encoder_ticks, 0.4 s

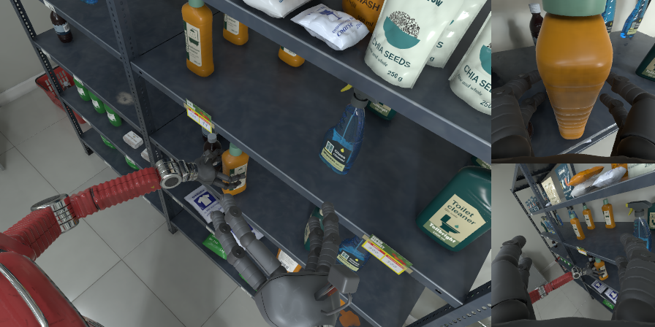R joints 83 36 -7 129 -96 85 -36, 366 -128 728, 61 79 -7, 73 -59 -35, 126, tips 18 -74 147, 18 74 147, -18 74 147, -18 -74 147. L joints 31 37 -36 85 -132 24 -92, 701 236 135, 84 -39 -37, -42 -91 0, 85, tips 19 51 146, 18 -50 146, -18 -50 147, -18 50 147. Torso joints 624. Camera 158 -231 1151, 47 36 -81, 66 -75 5
2990,2458,1968,3512,956,3016,1634,126,18,-74,147,18,74,147,-18,74,147,-18,-74,147,2401,2469,1644,3009,547,2324,997,85,19,51,146,18,-50,146,-18,-50,147,-18,50,147,624

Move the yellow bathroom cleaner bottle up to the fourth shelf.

2989,2458,1968,3512,957,3016,1634,126,18,-74,147,18,74,147,-18,74,147,-18,-74,147,2404,2467,1643,3005,547,2324,996,76,19,45,146,18,-45,146,-18,-46,147,-18,46,147,624
